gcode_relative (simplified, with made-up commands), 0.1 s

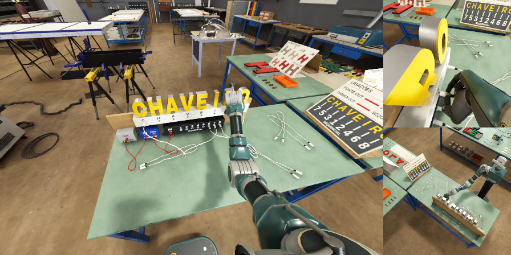R 687 -367 155, 51 21 -83, -6 -96 -28, 0, tips 16 36 106, 18 56 109, 7 45 63, -10 43 56, -22 41 51. Base. Head -11 46. Camera 130 -20 670, 68 -14 -72, -20 -98 0

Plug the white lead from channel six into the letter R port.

G91 G1 X0.4 Y-0.1 Z-0.2
